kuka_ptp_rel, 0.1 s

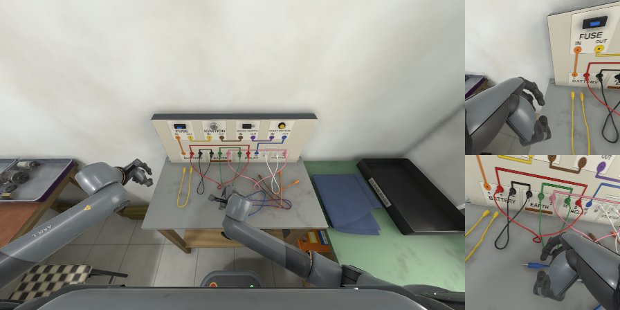R joints 8 21 -61 105 -12 -67 96, 436 46 31, -1 42 -91, 95 -29 -14, 11, tips 18 27 107, 26 65 109, 6 44 75, -13 40 67. L joints -20 70 -10 132 28 -56 91, 469 331 167, 13 -36 -92, -81 -57 11, 10, tips 17 -28 108, 26 -65 109, 6 -44 75, -13 -40 67. Torso joints 746. Base. Head 0 49. Camera 128 1 699, 66 0 -75, 0 -100 0

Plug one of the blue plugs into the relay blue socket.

R: PTP_REL {A1 0.11, A2 -0.09, A3 0.05, A4 -0.33, A5 0.07, A6 0.21, A7 0.00}
R: GRIP(10.1)
R: SET_thumb({thumb_x 0.0, thumb_y 1.0, thumb_z 0.0})
R: SET_index({index_x 0.3, index_y -1.8, index_z 0.4})
L: GRIP(10.2)
